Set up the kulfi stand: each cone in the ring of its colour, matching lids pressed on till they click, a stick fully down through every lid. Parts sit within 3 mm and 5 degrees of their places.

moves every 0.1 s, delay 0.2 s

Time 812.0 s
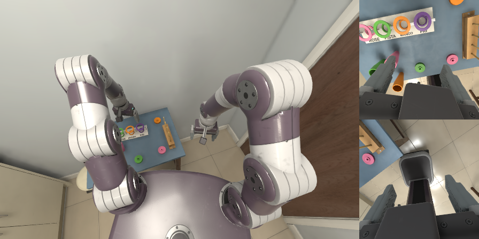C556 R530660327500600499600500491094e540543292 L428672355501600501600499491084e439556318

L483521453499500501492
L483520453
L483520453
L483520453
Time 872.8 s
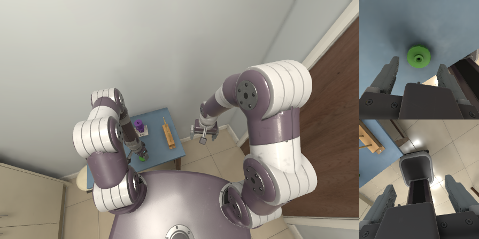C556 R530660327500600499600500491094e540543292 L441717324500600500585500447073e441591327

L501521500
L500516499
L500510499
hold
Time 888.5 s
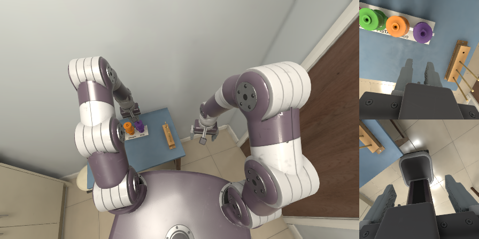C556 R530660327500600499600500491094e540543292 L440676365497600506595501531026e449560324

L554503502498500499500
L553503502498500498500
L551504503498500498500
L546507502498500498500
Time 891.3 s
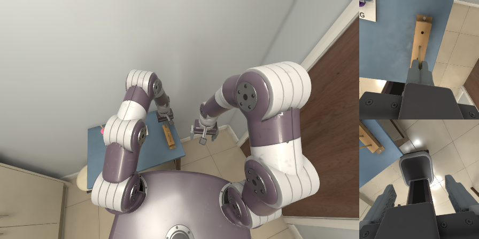C556 R530660327500600499600500491094e540543291 L479695368500600499595500532005e472577333

L499467499500500500500
L498457499
L492456498
L484460498
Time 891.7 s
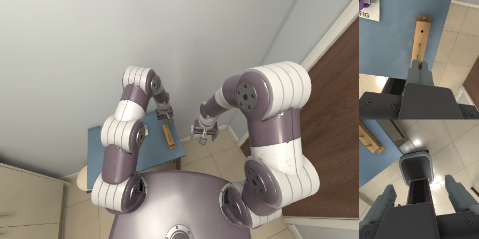C556 R530660327500600499600500491094e540543291 L479684368500600500595500532005e470568328

L470468499
L457476498
L450483497
L448488497
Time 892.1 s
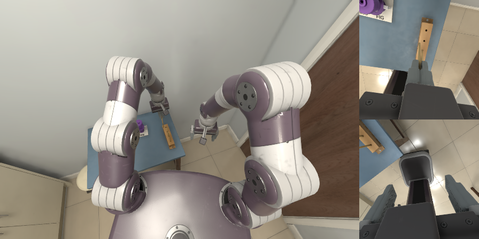C556 R530660327500600499600500491094e540543292 L469669368501600500595499532005e462558323

L447491498
L447492497
L447493497
L447493497
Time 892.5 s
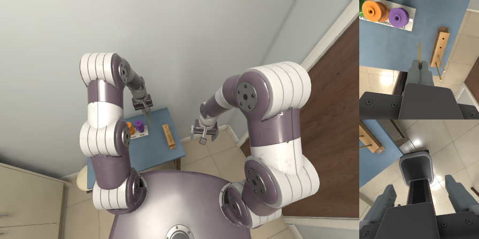C556 R530660327500600499600500491094e540543292 L448664367501600499595499532005e450556320

L447492497
L447492497
L448493498
L448494498
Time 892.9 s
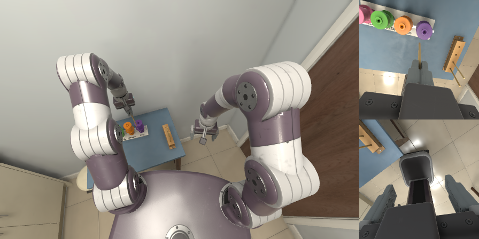C556 R530660327500600499600500491094e541543292 L425661366501600499595499532005e439556318

L450496497
L454498497
L467503498
L481507498
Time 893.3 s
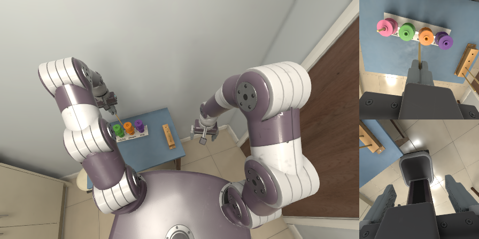C556 R530660327500600499600500491094e541543292 L404659366501600499595499532005e428560318

L492505499
hold
hold
hold
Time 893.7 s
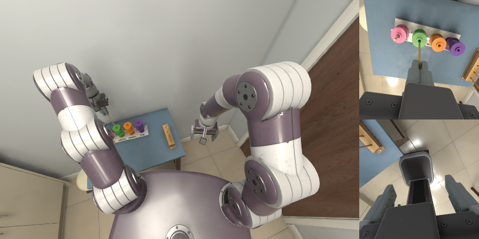C556 R530660327500600499600500491094e541543292 L396662366501600499595500532005e425563318

L501506499
L501513499
L501515499
L501515499
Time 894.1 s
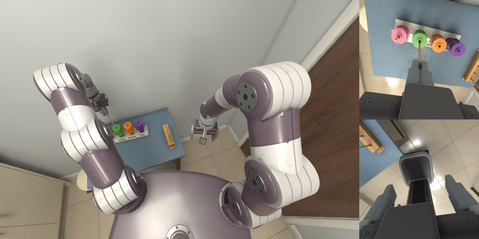C556 R530660327500600499600500491094e541543292 L396663366501600499595500532005e424564319

L501520498
L502528498
L501535499
L501539498
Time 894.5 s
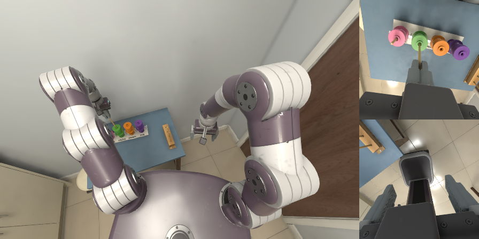C556 R530660327500600499600500491094e541543292 L396672365501600499595500532005e422570322

L501537498
L501531498
L502521498
L502512499501500500517
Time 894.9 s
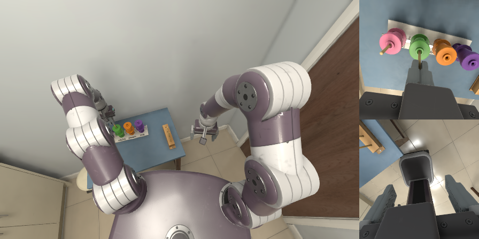C556 R530660327500600499600500491094e541543291 L397688365501600499595500532005e420580326

L501505499
hold
hold
L501498499
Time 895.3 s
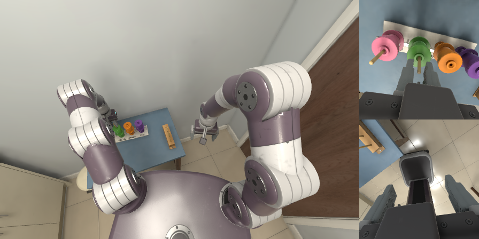C556 R530660327500600499600500491094e541543292 L397694365501600500595499532022e419583327

hold
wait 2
L501489499500500501500
L502478499
L507466498500501501500
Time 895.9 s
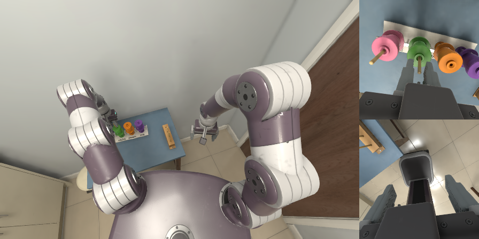C556 R530660327500600499600500491094e541543292 L397693365501600500595499532022e420582327

L515459498500502500500
L530463498500503500500
L544474496499505500500
L552487496499506500500
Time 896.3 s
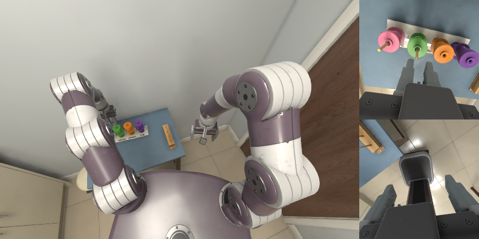C556 R530660327500600499600500491094e541543292 L401679365500600500595500530022e426569323

L556496496500507499503
L556501496500507499500
L556503495500506499500
L557503495500506499500
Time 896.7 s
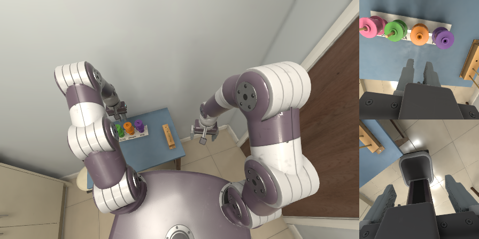C556 R530660327500600499600500491094e540544292 L422674364499600500598501521025e439562323

L557503495500507499500
L557503496500507500500
L556504496499506500500
L557504496499506499500
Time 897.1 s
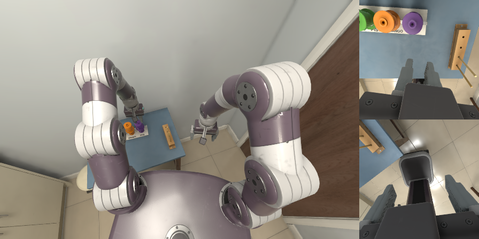C556 R530660327500600499600500491094e540543292 L446676362499600500599501512025e453561324

L556505496500507499500
L554507496500507499500
L549508496500506499500
Re500500500 L536510496500504499500e522508506
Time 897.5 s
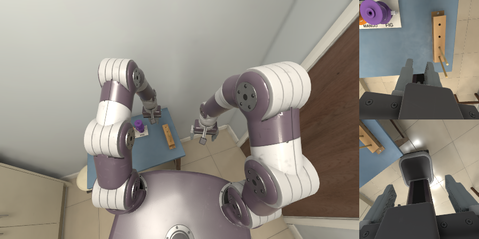C556 R530660327500600499600500491094e540543292 L469678361498600499600502502025e467562324

L521511497
L510508499
hold
hold
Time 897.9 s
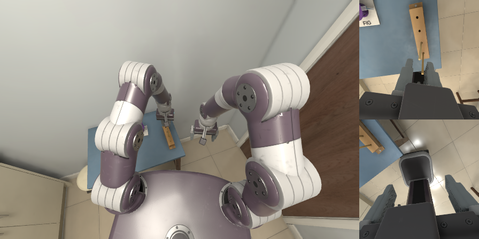C556 R530661327500600499600500491094e540544292 L482683360499600499600501498025e474566326

hold
L499507498
L499516498
L499523498
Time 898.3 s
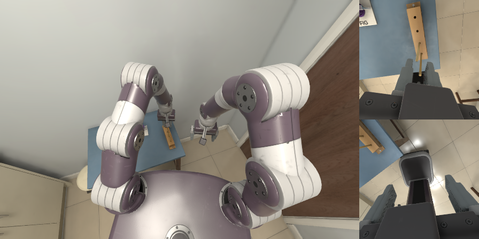C556 R530661327500600499600500491094e540544292 L482684360499600499600501498025e474567327

L499525498
L500519499
L500511499
L500505499
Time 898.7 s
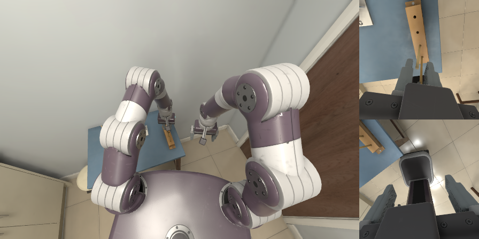C556 R530661327500600499600500491094e540544291 L482694359499600499600501498025e475574330

hold
L500499499
L500499499500500500475
L500499499
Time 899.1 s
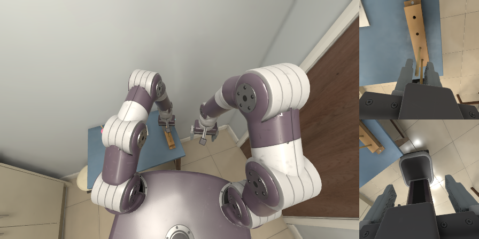C556 R530661327500600499600500491094e540544292 L482696360499600499600501498025e475576331

hold
hold
L500497499
L500489499
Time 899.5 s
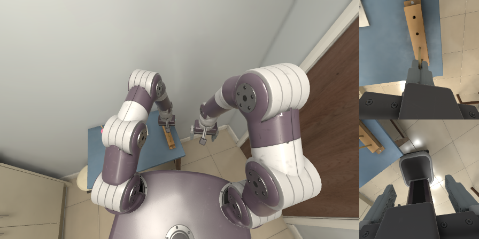C556 R530661327500600499600500491094e540544292 L482696360499600499600501498005e475576331

L499478499
L499465499
L496456500
L483456502500500500500
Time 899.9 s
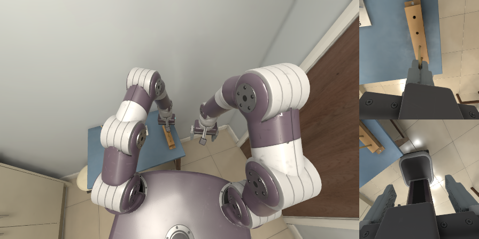C556 R530661327500600499600500491094e540544291 L482689359500600499600500498005e474569327

L468462504
L456471507
L449478508
L446483508
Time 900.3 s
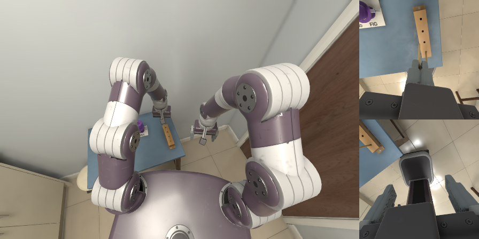C556 R530661327500600499600500491094e540544292 L473672361500600500600500498005e465558321

L445486508
L445488508
L445488508
L445488508
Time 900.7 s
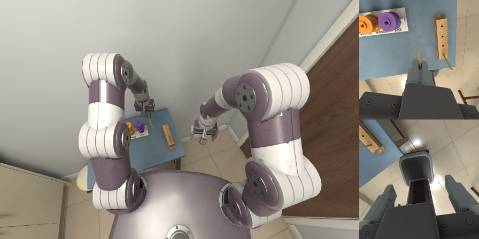C556 R530661327500600499600500491094e540544292 L450666365501600499600499498005e452556320

L446489508
L447491508
L451494507
L463500505
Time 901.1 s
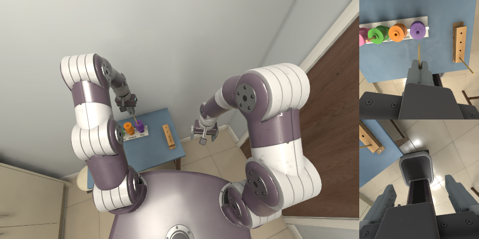C556 R530661327500600499600500491094e540544292 L428661369501600499600499498005e440557320

L478504503
L490504501
hold
hold
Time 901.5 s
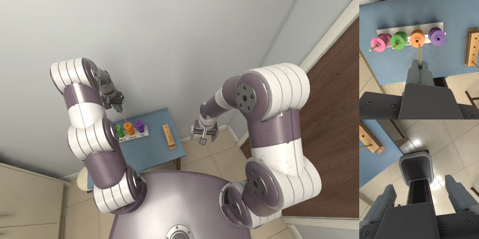C556 R530661327500600499600500491094e541544292 L414661371500600499600500498005e434561321

hold
L500507499
L499514500
L499516500
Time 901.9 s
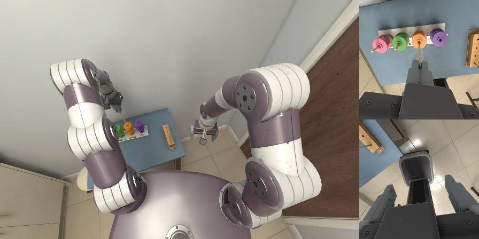C556 R530661327500600499600500491094e540544292 L413662371500600499600500498005e434562322

L500515499
L501520498
L502527498
L502535499
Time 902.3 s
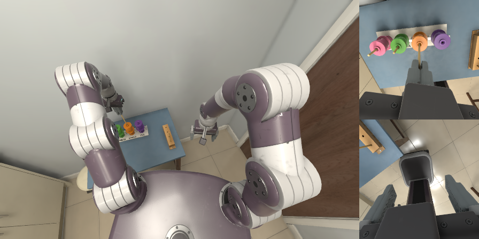C556 R530661327500600499600500491094e541544291 L413670371500600499600500498005e433567324

L501539499
L501537499
L501532498
L501522498
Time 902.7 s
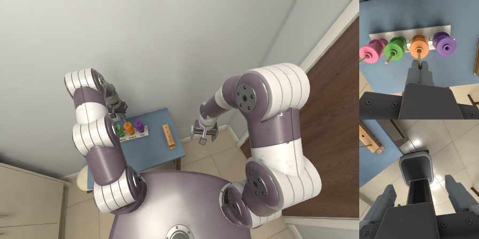C556 R530661327500600499600500491094e541544292 L413685371500600499600500498005e431577330

L501513498500500500517
hold
L501500499
hold
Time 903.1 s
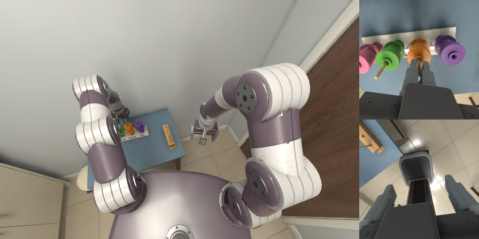C556 R530661327500600499600500491094e541544291 L413694371500600499600500498022e430583331

hold
hold
L501490499501500500500
L501480499
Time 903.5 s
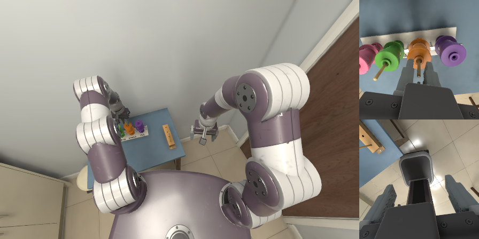C556 R530661327500600499600500491094e541544291 L413694371500600499600500498022e430583331

L502470498
L506464497
L518467494
L531475491500500500500
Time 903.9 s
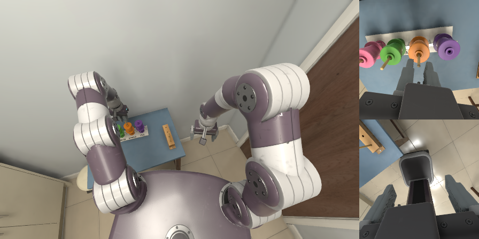C556 R530661327500600499600500491094e541544291 L414683371500600500600500498022e432573328

L542485488
L548492486500500500503
L550498485
L551501485
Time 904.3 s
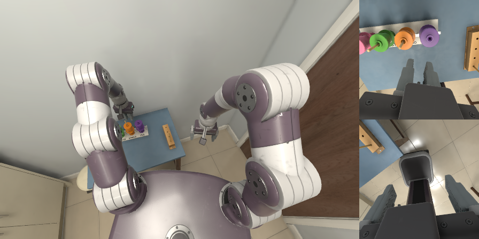C556 R530661327500600499600500491094e540544292 L430676366500600500600500498023e441564324

L551502484
L551503485
L550503485
L550503485
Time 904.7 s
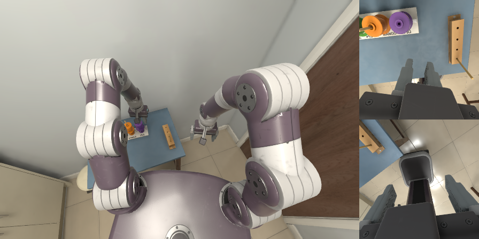C556 R530661327500600499600500491094e540544292 L451677360499600500600501498025e454561323

L551503484
L551504485
L548506486
L542508487
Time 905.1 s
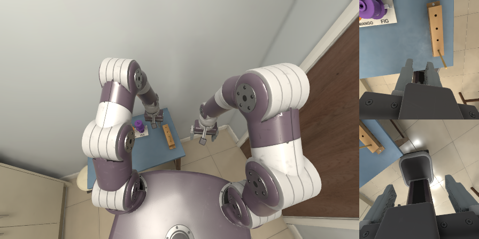C556 R530661327500600499600500491094e540544292 L472678354499600500600501498025e467560321

L530510490
L518510494
L508506498
L502502499
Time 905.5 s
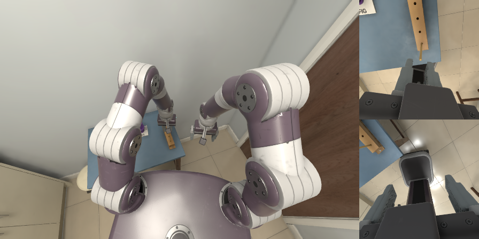C556 R530661327500600499600500491094e540544292 L485682351499600500600501498025e476563321

hold
hold
L498507498
L497516497499500499500
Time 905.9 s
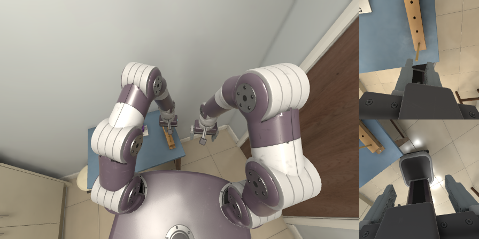C556 R530661327500600499600500491094e540544292 L486683351500600500600500498025e477563321

L498523498
L499525499
L500519499
L500511499
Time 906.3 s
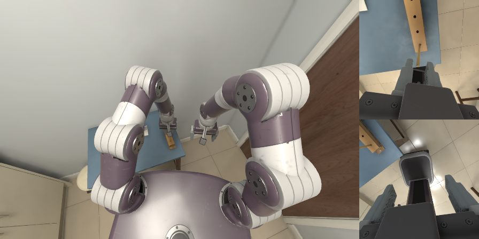C556 R530661327500600499600500491094e540544292 L485692350500600499600500498025e477570325

L500505499
hold
hold
L500499499500500500475
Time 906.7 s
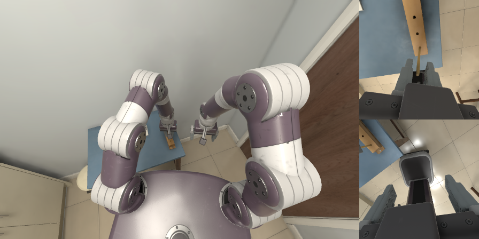C556 R530661327500600499600500491094e540544292 L485696350500600499600500498025e477573327

hold
hold
hold
L500498499
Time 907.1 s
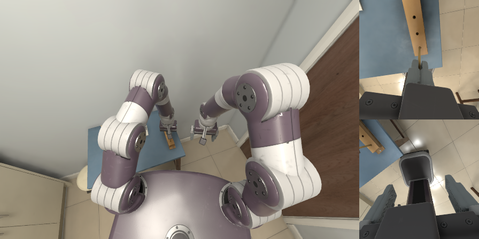C556 R530661327500600499600500491094e540544292 L485695350501600499600499498005e477573327

L500490499
L500481499
L499469499
L497460500
L489458504
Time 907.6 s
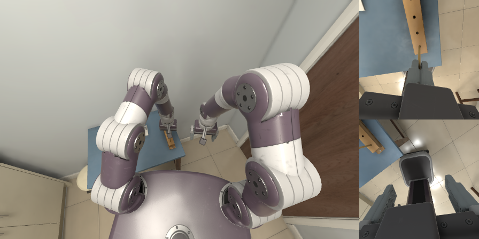C556 R530661327500600499600500491094e540544291 L485690350501600499600499498005e476567323

L479461509
L468469514
L460476518
L456482521
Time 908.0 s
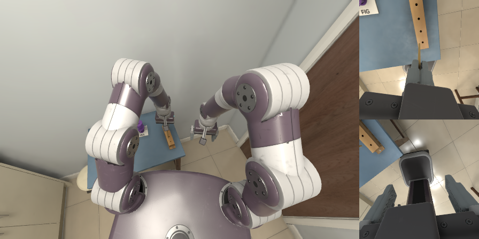C556 R530661327500600499600500491094e540544292 L479673353501600499600499498005e468556318

L455485521
L454487521
L454488520
L454488520
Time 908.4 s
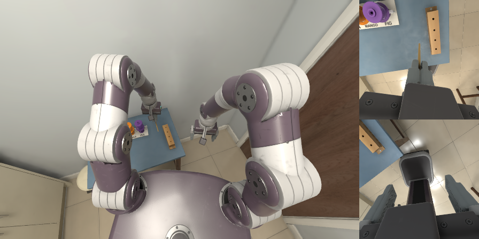C556 R530661327500600499600500491094e540544292 L461666362501600499600499498005e457555319

L454488520
L456491520
L460495518
L471500513
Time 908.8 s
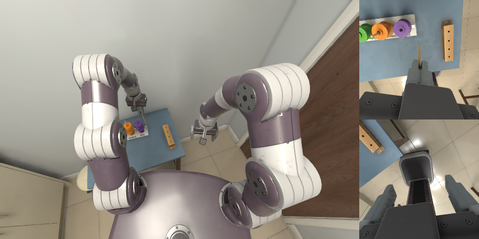C556 R530661327500600499600500491094e540544292 L441661371501600499600498498005e447558321

L483504508
L493504503
hold
hold
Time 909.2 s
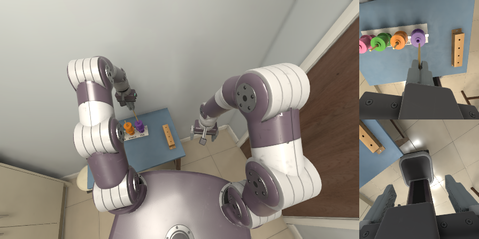C556 R530661327500600499600500491094e541544291 L431662376501600499600499498005e443562324

hold
L501506499
L501513498
L501515498501500501500
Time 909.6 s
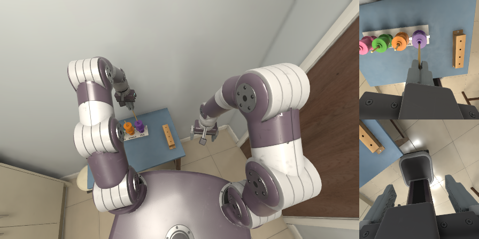C556 R530661327500600499600500491094e540544292 L430662376501600499600499498005e443562324

L501515499
L501521499
L501528499
L501534499500500500500
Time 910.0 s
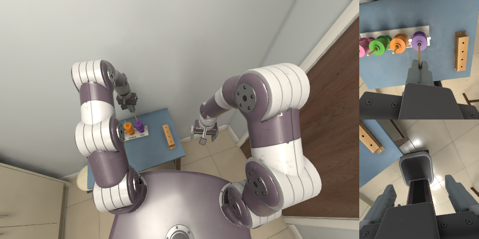C556 R530661327500600499600500491094e540544292 L431670376500600500600500498005e442566327

L501538499
L500537499
L500532499
L501522499
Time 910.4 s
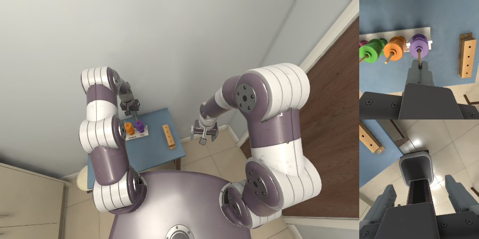C556 R530661327500600499600500491094e540544291 L431685376500600499600500498005e441577332

L501512499501500500517
L501504499
hold
hold
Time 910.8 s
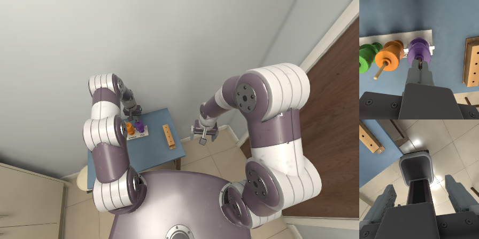C556 R530661327500600499600500491094e540544291 L431694376500600499600500498022e441582334

hold
hold
L500487499
L500474498500500500526
